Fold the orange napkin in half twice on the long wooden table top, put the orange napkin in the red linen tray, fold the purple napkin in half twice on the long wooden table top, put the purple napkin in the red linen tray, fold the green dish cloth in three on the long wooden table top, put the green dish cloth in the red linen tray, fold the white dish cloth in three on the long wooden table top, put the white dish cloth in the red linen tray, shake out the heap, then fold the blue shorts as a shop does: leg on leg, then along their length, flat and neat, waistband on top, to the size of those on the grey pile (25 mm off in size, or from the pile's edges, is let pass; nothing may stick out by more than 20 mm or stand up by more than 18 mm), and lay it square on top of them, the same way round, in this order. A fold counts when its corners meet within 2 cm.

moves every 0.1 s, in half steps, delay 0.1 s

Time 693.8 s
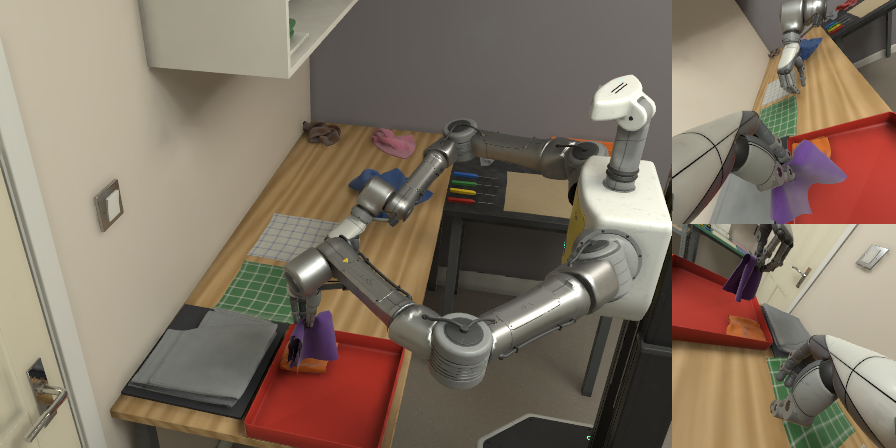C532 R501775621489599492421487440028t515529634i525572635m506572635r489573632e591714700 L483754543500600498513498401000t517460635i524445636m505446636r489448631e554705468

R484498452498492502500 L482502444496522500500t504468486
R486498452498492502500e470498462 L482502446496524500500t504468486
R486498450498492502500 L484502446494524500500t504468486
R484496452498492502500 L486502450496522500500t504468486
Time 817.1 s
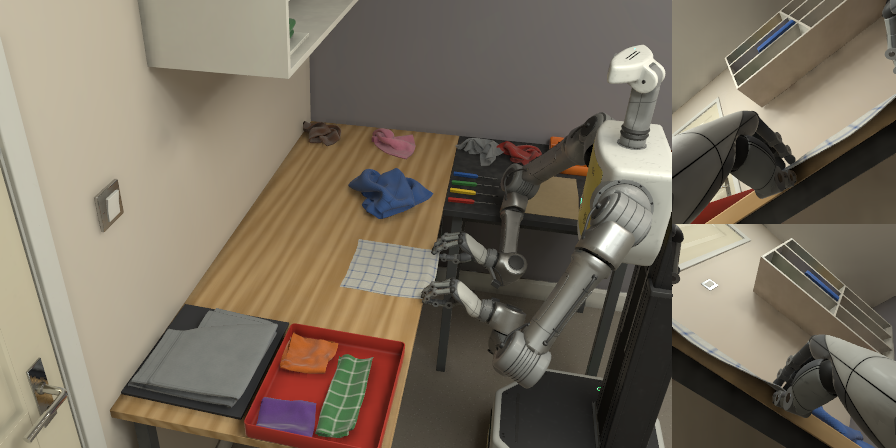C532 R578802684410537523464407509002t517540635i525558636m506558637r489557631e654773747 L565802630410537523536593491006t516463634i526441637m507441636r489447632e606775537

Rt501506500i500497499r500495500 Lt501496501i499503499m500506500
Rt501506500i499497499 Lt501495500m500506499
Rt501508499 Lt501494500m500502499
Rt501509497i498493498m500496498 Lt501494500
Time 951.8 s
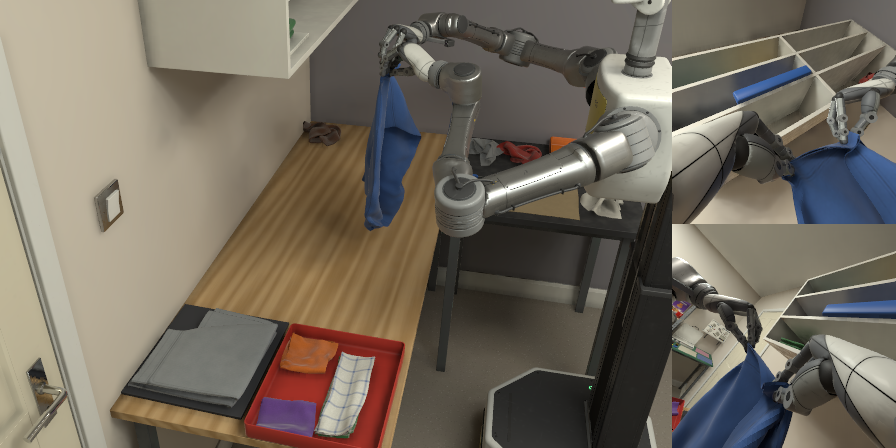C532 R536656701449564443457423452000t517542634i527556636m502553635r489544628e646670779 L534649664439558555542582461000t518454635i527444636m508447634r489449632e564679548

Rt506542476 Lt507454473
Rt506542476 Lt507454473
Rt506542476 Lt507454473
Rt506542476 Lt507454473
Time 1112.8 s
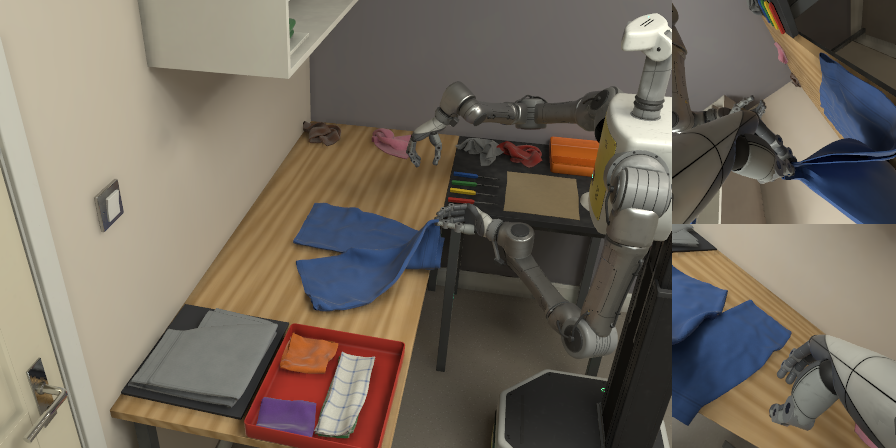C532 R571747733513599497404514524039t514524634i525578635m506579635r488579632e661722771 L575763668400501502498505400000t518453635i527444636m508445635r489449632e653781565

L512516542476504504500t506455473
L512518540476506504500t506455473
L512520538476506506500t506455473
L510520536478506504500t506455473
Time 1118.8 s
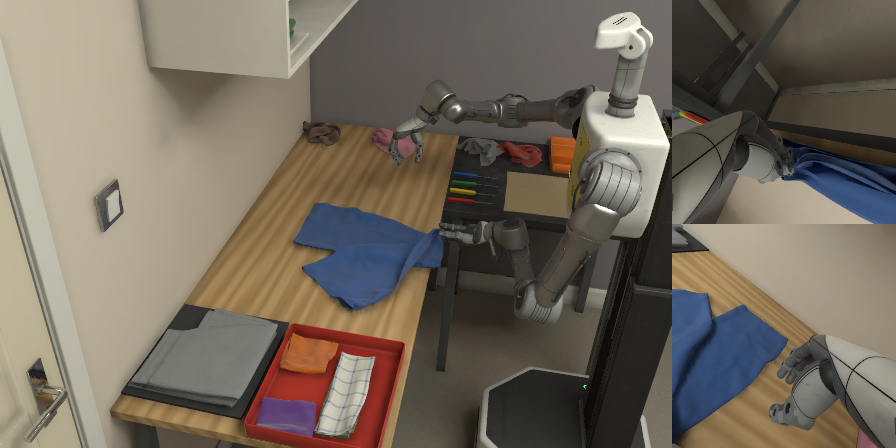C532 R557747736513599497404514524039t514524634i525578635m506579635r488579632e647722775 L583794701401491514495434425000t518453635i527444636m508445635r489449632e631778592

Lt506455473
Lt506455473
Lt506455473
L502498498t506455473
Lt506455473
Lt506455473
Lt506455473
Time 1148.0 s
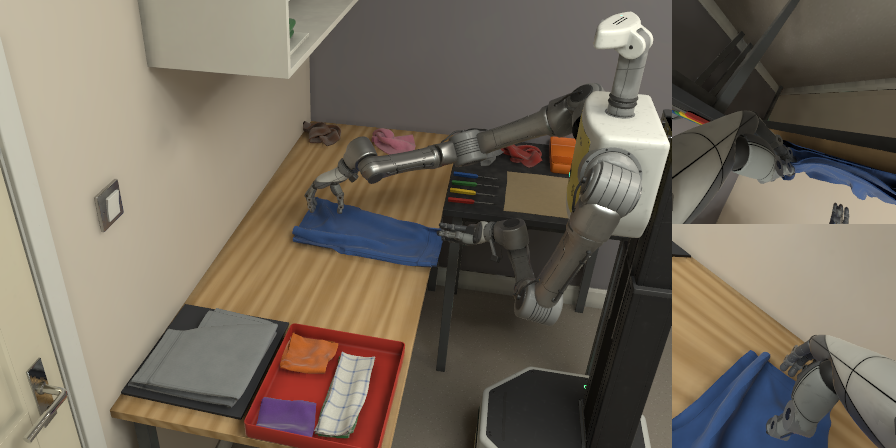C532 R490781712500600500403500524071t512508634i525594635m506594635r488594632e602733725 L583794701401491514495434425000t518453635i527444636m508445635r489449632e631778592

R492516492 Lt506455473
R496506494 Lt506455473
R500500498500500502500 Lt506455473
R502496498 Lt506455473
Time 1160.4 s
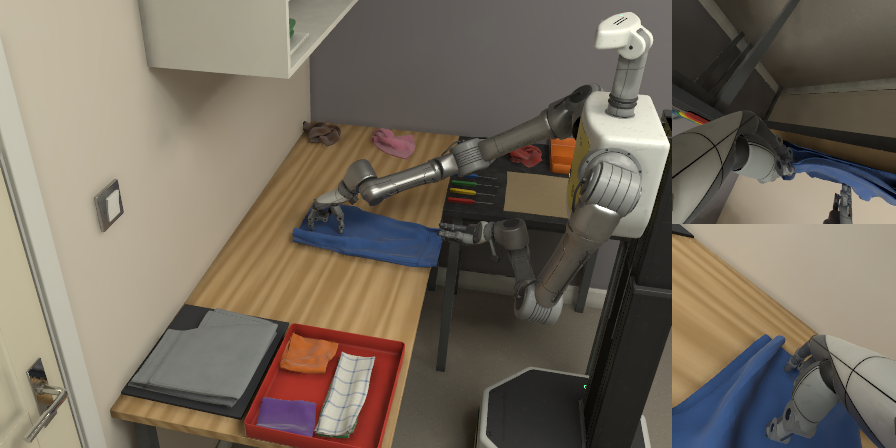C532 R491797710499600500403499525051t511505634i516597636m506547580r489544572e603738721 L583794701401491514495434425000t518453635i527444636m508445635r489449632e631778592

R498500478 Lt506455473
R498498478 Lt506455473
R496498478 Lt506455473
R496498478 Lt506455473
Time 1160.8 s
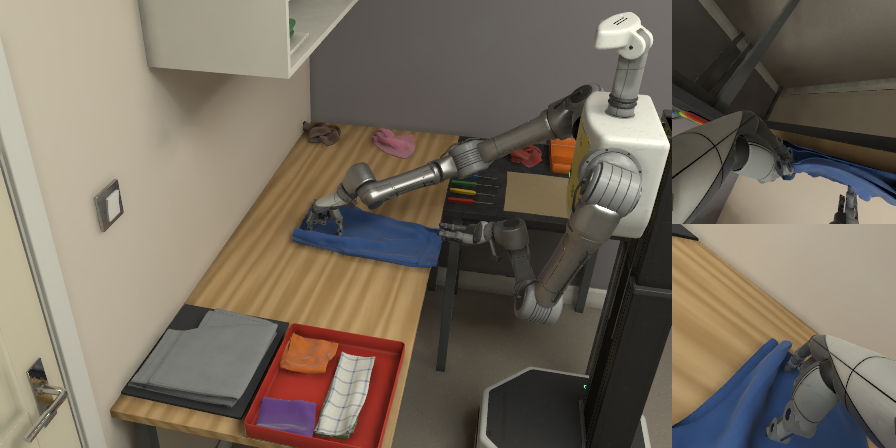C532 R490797706499600500403499525051t511505634i516597636m506547580r489544572e602738718 L583794701401491514495434425000t518453635i527444636m508445635r489449632e631778592

R498496478 Lt506455473
R498496478 Lt506455473
R498498478 Lt506455473
R498498478 Lt506455473
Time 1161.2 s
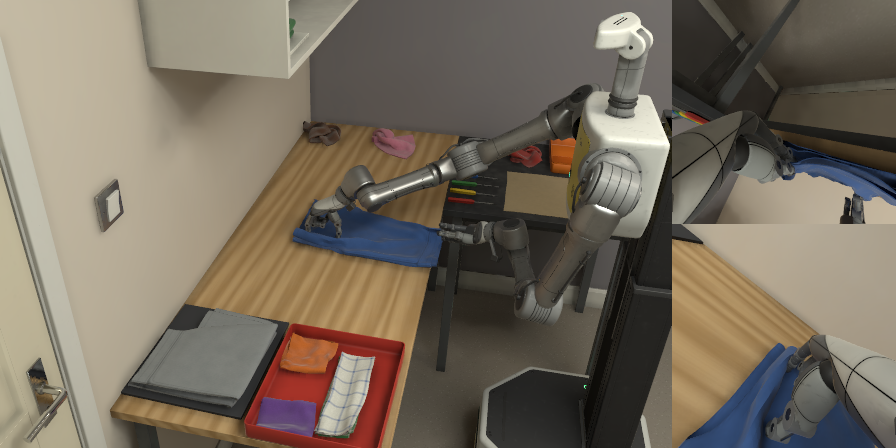C532 R489797701499600500403499525051t511505634i516597636m506547580r489544572e601737714 L583794701401491514495434425000t518453635i527444636m508445635r489449632e631778592

R498498478 Lt506455473
R498496480 Lt506455473
R498496480 Lt506455473
R498498484 Lt506455473
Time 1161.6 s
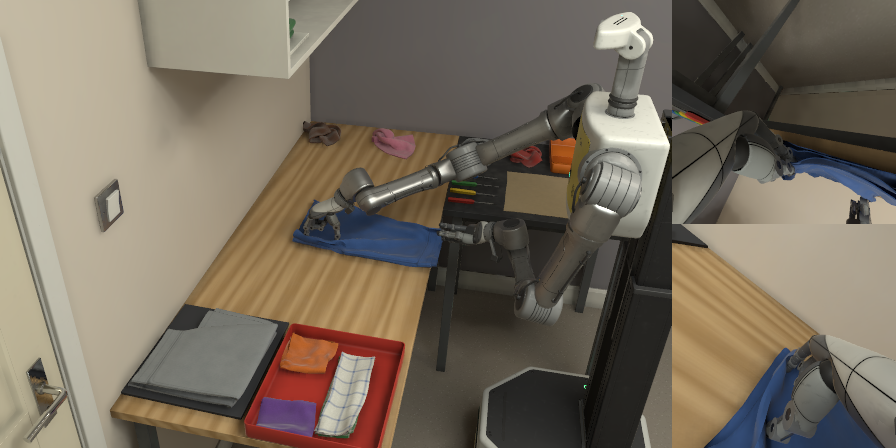C532 R488797697499600500403499525051t511505634i516597636m506547580r489544572e600737711 L583794701401491514495434425000t518453635i527444636m508445635r489449632e631778592

R500498488 Lt506455473
Rt500499500 Lt506455473
R502496496 Lt506455473
Lt506455473
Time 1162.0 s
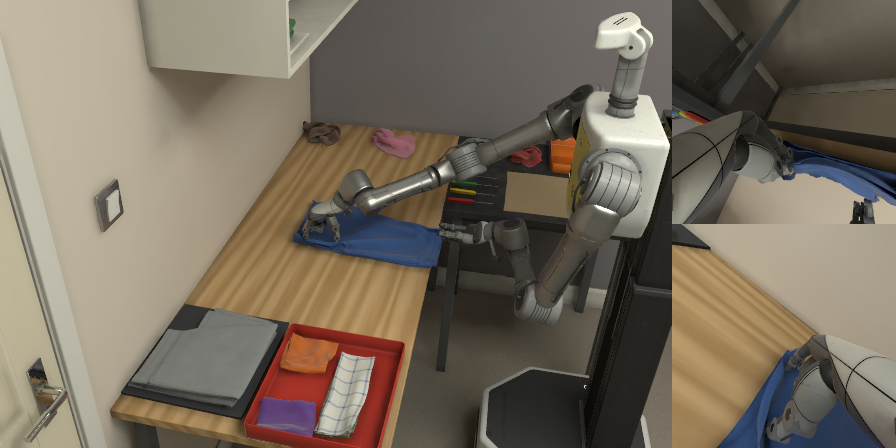C532 R488797696499600501403499525052t511504634i516597636m506547580r489544572e599737710 L583794701401491514495434425000t518453635i527444636m508445635r489449632e631778592

Lt506455473
Lt506455473
R502490500 Lt506455473
R502478502 Lt506455473
R504464506 Lt506455473
R506454510 Lt506455473
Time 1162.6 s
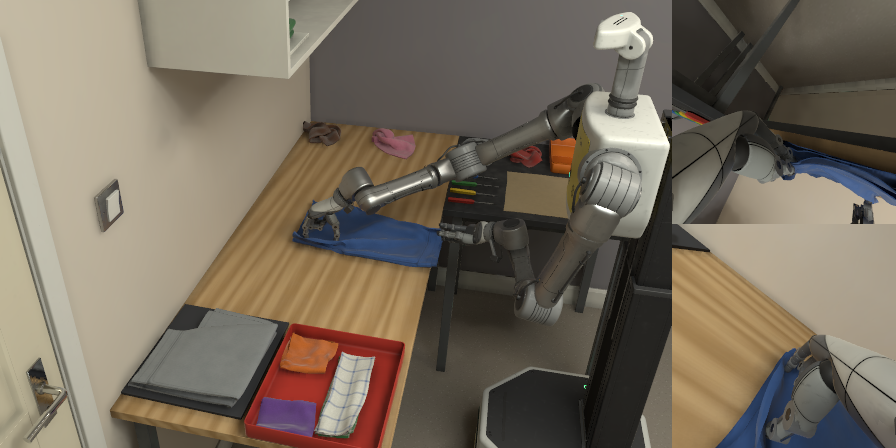C532 R488793696499600501403499525052t511504634i516597636m506547580r489544572e599736712 L583794701401491514495434425000t518453635i527444636m508445635r489449632e631778592

R510448516 Lt506455473
R516446522e504488540 Lt506455473
R524446528e510490548 Lt506455473
R530448532e514494550 Lt506455473
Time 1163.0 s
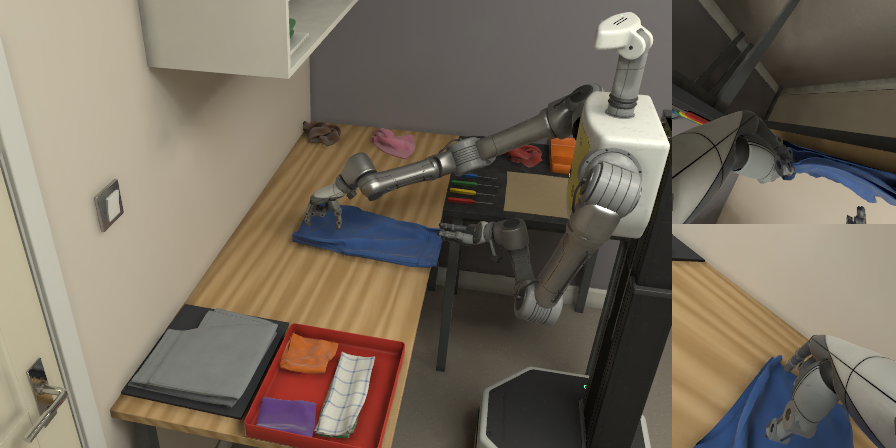C532 R491782701498600501403498525052t511504634i516597636m506547580r489544572e601735721 L583794701401491514495434425000t518453635i527444636m508445635r489449632e631778592

R538450536 Lt506455473
R544452538 Lt506455473
R548454538 Lt506455473
R550458538500500496500 Lt506455473
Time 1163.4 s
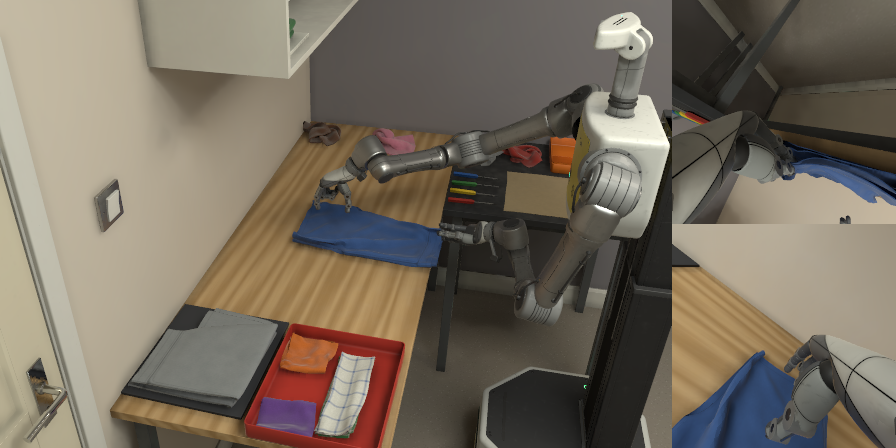C532 R499772709498600501403498525052t511504634i516597636m506547580r489544572e608736733 L583794701401491514495434425000t518453635i527444636m508445635r489449632e631778592

R550460536 Lt506455473
R550464534 Lt506455473
R550468530498500496500 Lt506455473
R550472526 Lt506455473
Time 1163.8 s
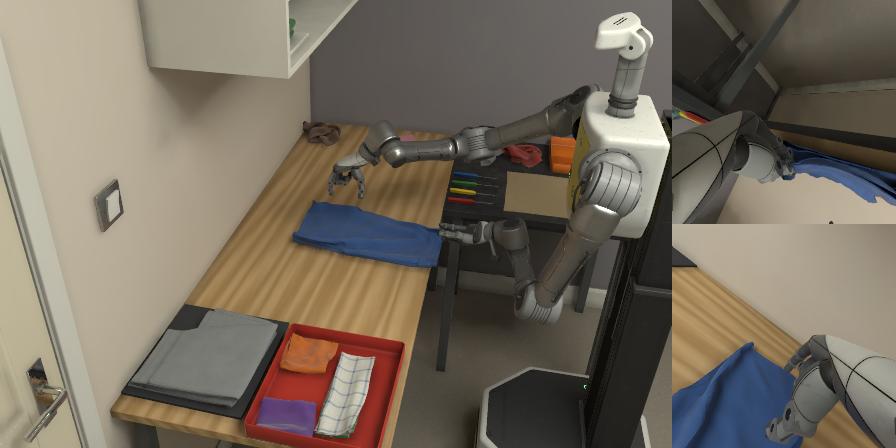C532 R510765717499600500403499525052t511504634i516597636m506547580r489544572e615736743 L583794701401491514495434425000t518453635i527444636m508445635r489449632e631778592

R550472524500500496500 Lt506455473
R552474524500500494500 Lt506455473
R554474522 Lt506455473
R556476520498500494500e532492536 Lt506455473
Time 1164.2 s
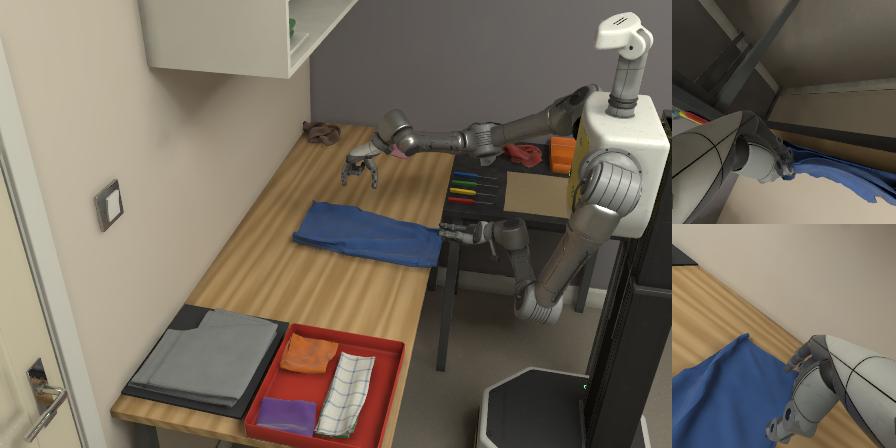C532 R521759722501600500403501525052t511504634i516597636m506547580r489544572e622736750 L583794701401491514495434425000t518453635i527444636m508445635r489449632e631778592

R558476520 Lt506455473
R560476520498500494500 Lt506455473
R562478518 Lt506455473
R564480516500500494500 Lt506455473
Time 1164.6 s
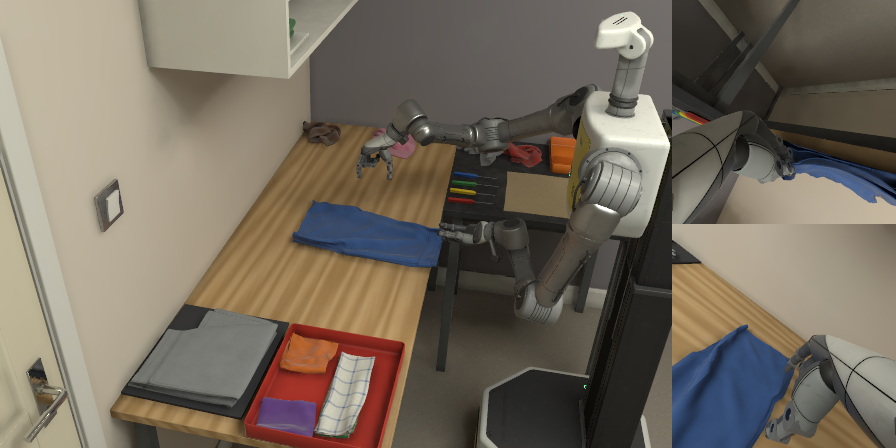C532 R533754726504600499403504525052t511504634i516597636m506547580r489544572e630735758 L583794701401491514495434425000t518453635i527444636m508445635r489449632e631778592

R566482516500500494500 Lt506455473
R568482514498500494500 Lt506455473
R570484512498500494500 Lt506455473
R570486512498500494500 Lt506455473
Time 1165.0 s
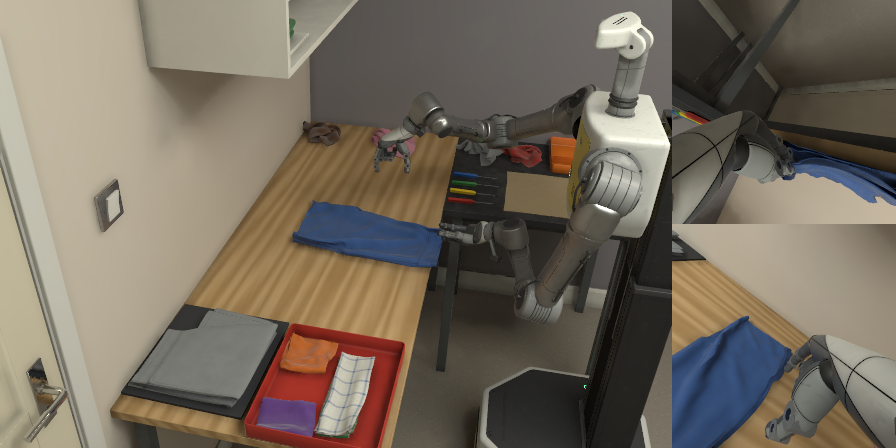C532 R547751730506600498403507525052t511504634i516597636m506547580r489544572e639735764 L583794701401491514495434425000t518453635i527444636m508445635r489449632e631778592

R568490512 Lt506455473
R564492508500500494500 Lt506455473
R554494506 Lt506455473
R540496502 Lt506455473
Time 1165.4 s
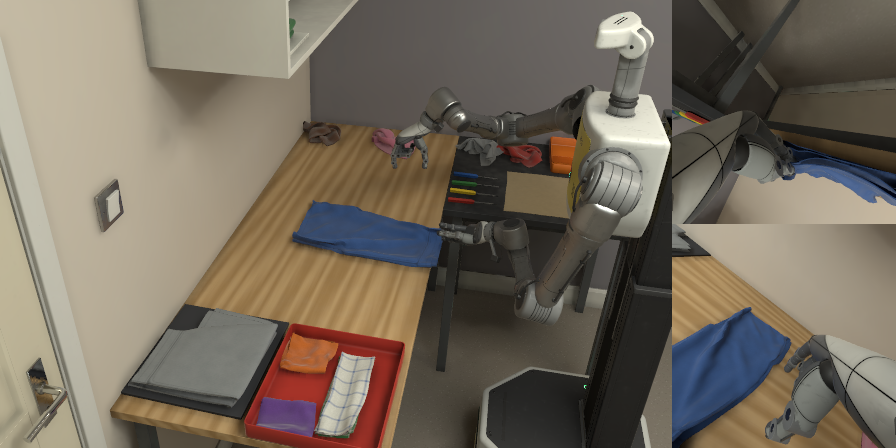C532 R560749732509600498403509525052t511504634i516597636m506547580r489544572e649735768 L583794701401491514495434425000t518453635i527444636m508445635r489449632e631778592

R524500500 Lt506455473
Lt506455473
Lt506455473
Lt506455473
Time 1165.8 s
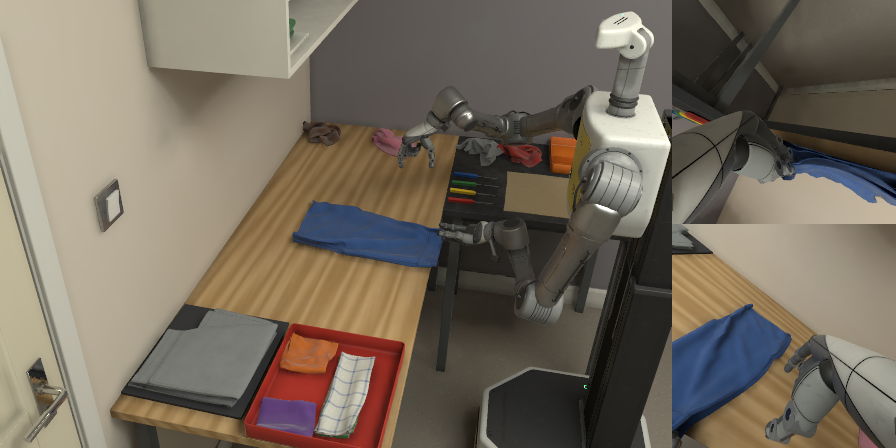C532 R563749732510600498404510525052t511504634i516597636m506547580r489544572e651735769 L583794701401491514495434425000t518453635i527444636m508445635r489449632e630778592

Lt506455473
Lt506455473
Ri500501500 Lt506455473
Rt500498500i501503500m500500507r500499502 Lt506455473
Rt499493500i504509500m499507528r500497517 Lt506455473
Rt498489500i506511500m499535549r498518548 Lt506455473
Rt498490499i507511499m500558545r497554556 Lt506455473
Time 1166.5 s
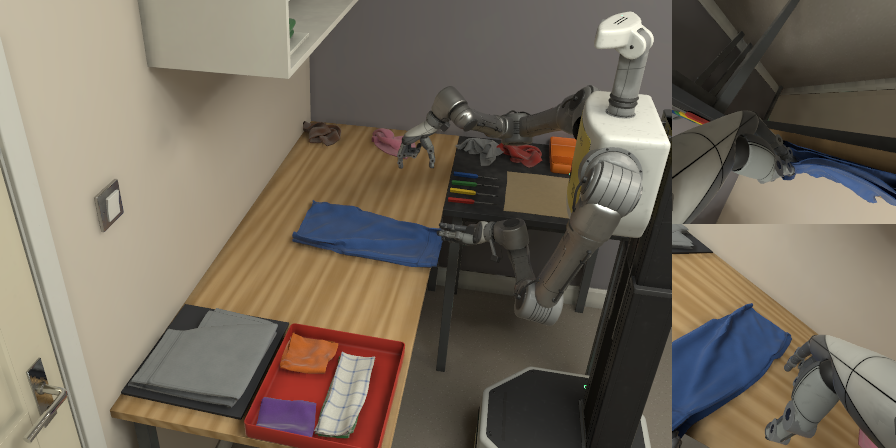C532 R563749732510599498404510525061t510499634i519604636m506549600r489540583e651735769 L583794701401491514495434425000t518453635i527444636m508445635r489449632e631778592

Rt499493499m501551524r498569538 Lt506455473
Rm501526505r501552511 Lt506455473
Rm501514500r502521499 Lt506455473
Rr502507499 Lt506455473
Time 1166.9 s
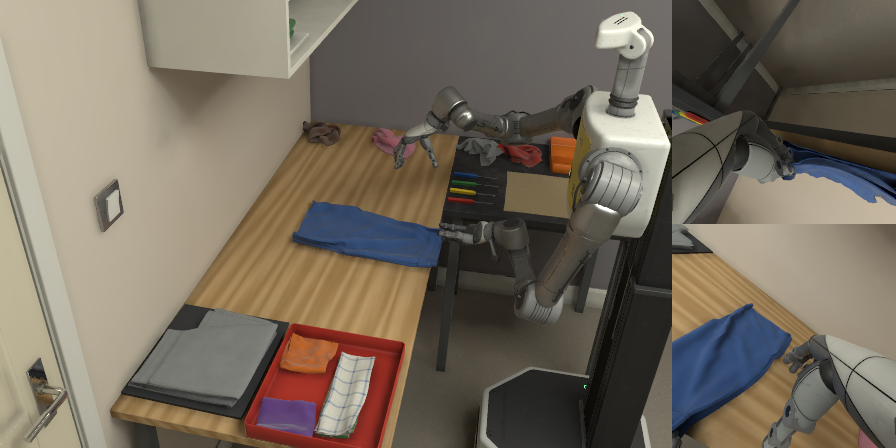C532 R563749732510599498404510525102t509490633i525612635m506605635r488609632e651735769 L583794701401491514495434425000t518453635i527444636m508445635r489449632e631778592

Lt506455473
Lt506458476i491527487m497512494r500499500
L502496500t502476488i495512494m498502497r500491501
L502496502t498504498i499492500m499488500r500485501
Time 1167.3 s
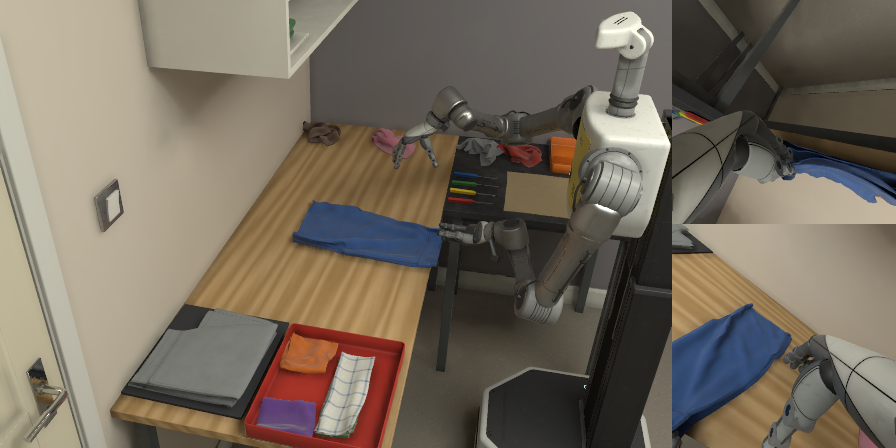C532 R563749732510600498404510525104t509490633i525612635m507612636r489613632e651735769 L583794701401491514495434425000t518454635i527444636m506445635r489448632e631778592

L502494502t497518499i499484499m501486499r500483500e488498506
L502494502t497522499i499480499m501482501r500489499e480496506
L502496502t497518500i499487499r500491499e478494508
R502496498 L504496502t499506500i499496499m500495501r500494500e484494508
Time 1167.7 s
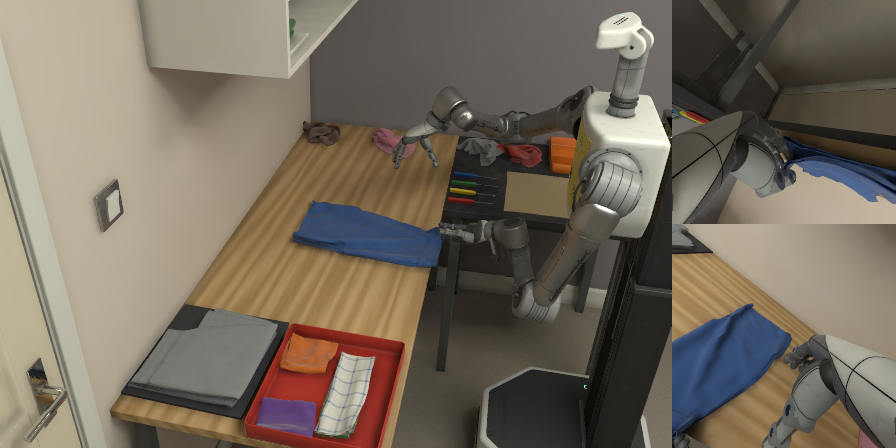C532 R563749732510600498404510525104t509490633i525612635m507612635r489613632e651735769 L583794702401491514495434425028t515471634i525425636m507428635r489431631e628778593

L502494502t500500501i500502500r500496500
L502494502i500502500
L502496502e488494508
L504496504t500499500i500501500e480492510
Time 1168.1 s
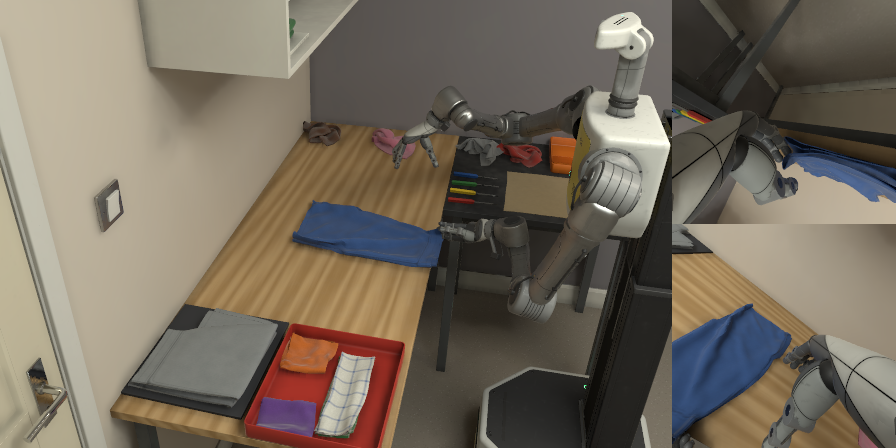C532 R563749732510600498404510525104t509490633i525612635m507612635r489613632e651735769 L583793702401491514496434425032t515473634i525425635m507426635r489426631e626777594

L504498508e480490514
L504498514e484490520
L506498520e486490526
L508498520e486490528
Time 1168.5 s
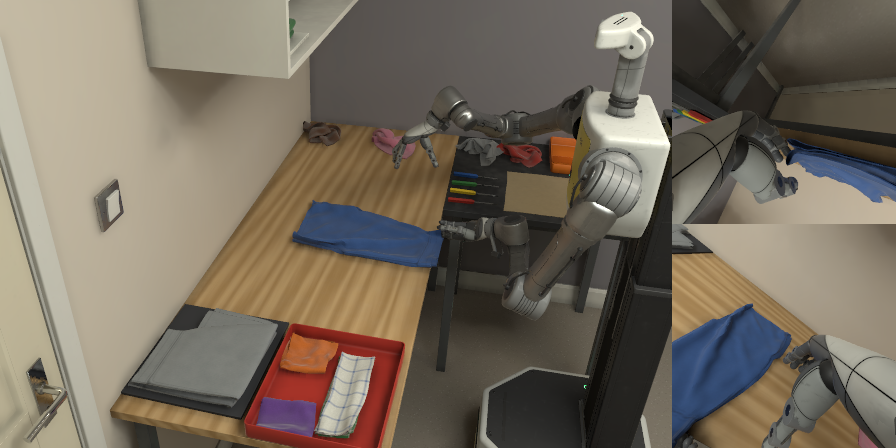C532 R563749732510600498404510525104t509490633i525612635m507612635r489613632e651735769 L584793705401490514496434425031t515473634i525426635m506426635r489426631e622775598

L510498518e486490524
L510496512e488490520
L512496504e490492512
L518496500e490492508
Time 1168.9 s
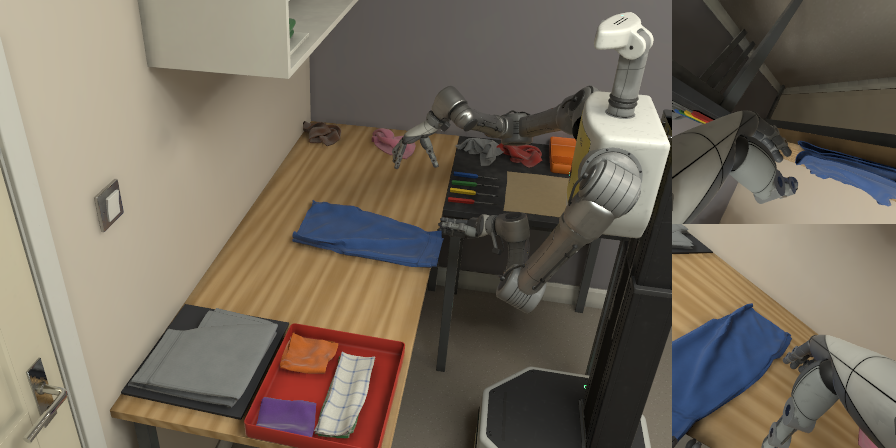C532 R563749732510600498404510525104t509490633i525612635m507612635r489613632e651735769 L586793709401490514496434425031t515473634i525426635m506426635r489426631e620773602

L524496498e492494508
L528494496e492496508
L530492494e488492510
L528494496e486490510
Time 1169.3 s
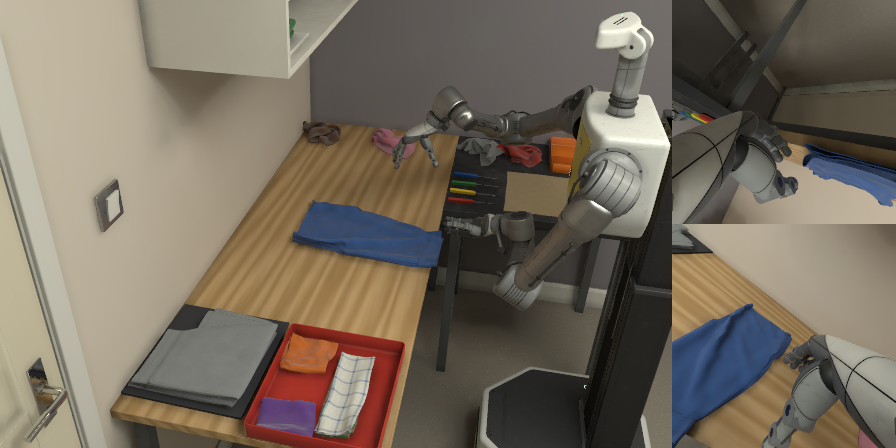C532 R563749732510599498404510525104t509490633i525612635m507612635r489613632e651735769 L591792709401491514495434425031t515473634i525426635m506426635r489426631e618772603

L522494496e494496508
L516496496e502500504
hold
hold
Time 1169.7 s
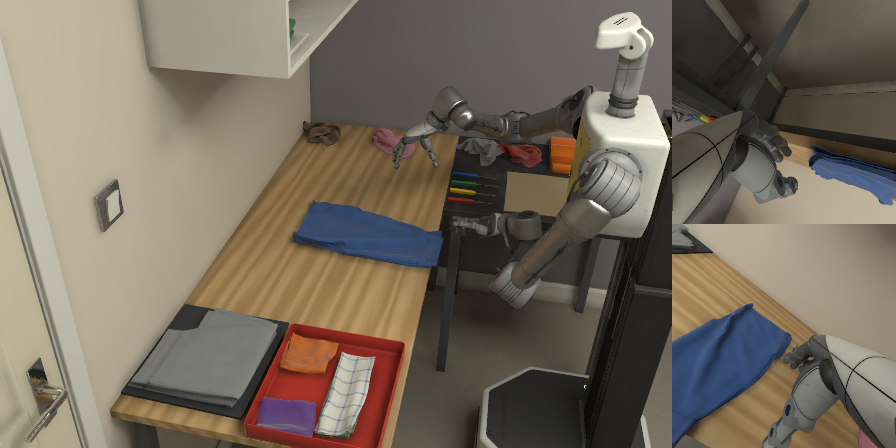C532 R563749732510600498404510525104t509490633i525612635m507612635r489613632e651735769 L595791708401491514495434425031t515473634i525426635m506426635r489426631e617771604

hold
B497500500
B486500500
L504496498 B472500500
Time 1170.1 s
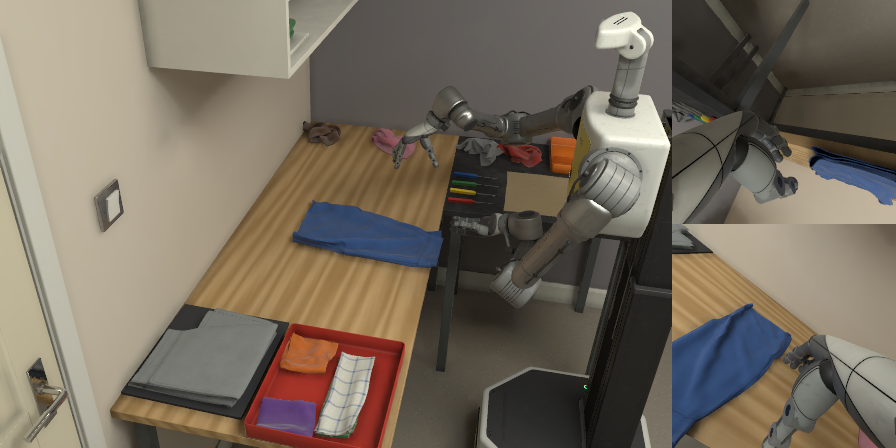C532 R564750732510599498404510525104t509490633i525612635m507612635r489613632e653735768 L596792708401491514495434425031t515473634i525426635m506426635r489426631e620771603

R510492494500500500500 B463500501
B464500501
B475500500
hold
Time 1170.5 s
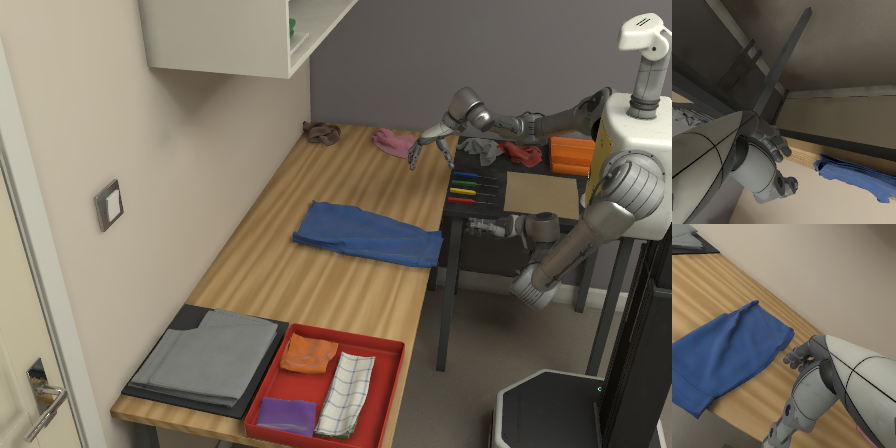C532 R580748728510600498404510525104t509490633i525612635m507612635r489613632e666735765 L611791704402490514496434425031t515473634i525426635m506426635r489426631e633771600

R486508502
hold
hold
hold
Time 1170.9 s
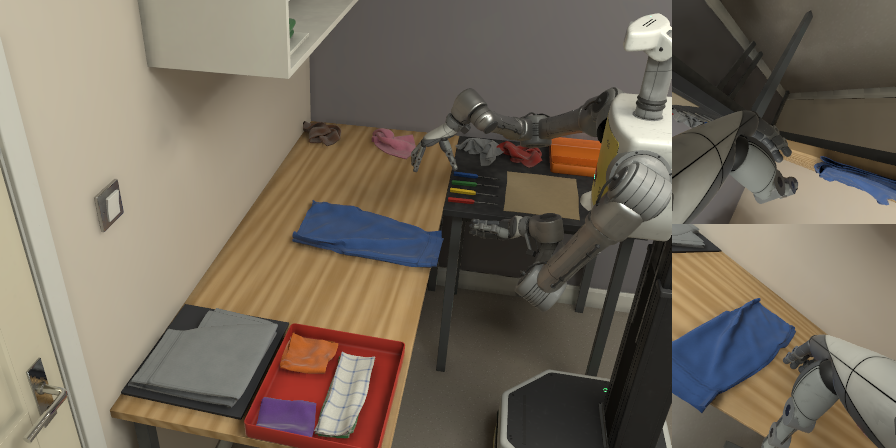C532 R578750729511599498404511525104t509490633i525612635m507612635r489613632e666735765 L609792704401491514495434425031t515473634i525426635m506426635r489426631e633771600

hold
hold
hold
hold
